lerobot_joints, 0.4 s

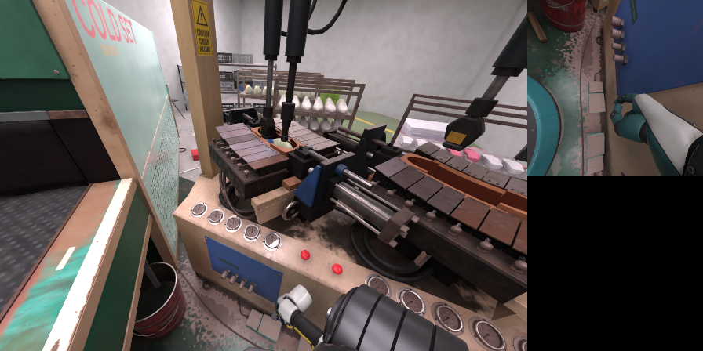R joints -13 17 70 18 -41 9, 198 -367 455, -40 10 -91, 88 -22 -42, 0, tips 33 78 95, 29 110 121, 5 41 64, -10 38 59, -22 37 54. Torso joints 301. Base. Head -43 31. Camera 90 -65 1419, 59 -58 -57, -68 -73 4
{"j1.pos": -13.2, "j2.pos": 16.8, "j3.pos": 69.7, "j4.pos": 17.8, "j5.pos": -41.2, "j6.pos": 8.6, "grip.pos": 0, "thumb_x.pos": 32.5, "thumb_y.pos": 78.3, "thumb_z.pos": 94.5, "index_x.pos": 29.0, "index_y.pos": 109.8, "index_z.pos": 121.2, "middle_x.pos": 5.5, "middle_y.pos": 40.6, "middle_z.pos": 64.1, "ring_x.pos": -10.0, "ring_y.pos": 37.8, "ring_z.pos": 58.8, "little_x.pos": -21.9, "little_y.pos": 37.3, "little_z.pos": 54.2, "t1.pos": 301.3, "forward.pos": 0.0, "left.pos": 0.0, "turn_left.pos": 0.0, "pan.pos": -43.0, "tilt.pos": 31.5}

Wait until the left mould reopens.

{"j1.pos": -12.9, "j2.pos": 16.3, "j3.pos": 66.8, "j4.pos": 17.8, "j5.pos": -40.5, "j6.pos": 7.7, "grip.pos": 0, "thumb_x.pos": 32.0, "thumb_y.pos": 77.9, "thumb_z.pos": 94.7, "index_x.pos": 29.1, "index_y.pos": 110.5, "index_z.pos": 121.4, "middle_x.pos": 5.4, "middle_y.pos": 39.7, "middle_z.pos": 64.9, "ring_x.pos": -10.1, "ring_y.pos": 37.9, "ring_z.pos": 58.7, "little_x.pos": -21.6, "little_y.pos": 37.3, "little_z.pos": 54.1, "t1.pos": 344.0, "forward.pos": 0.1, "left.pos": 0.0, "turn_left.pos": 0.0, "pan.pos": -42.8, "tilt.pos": 31.5}
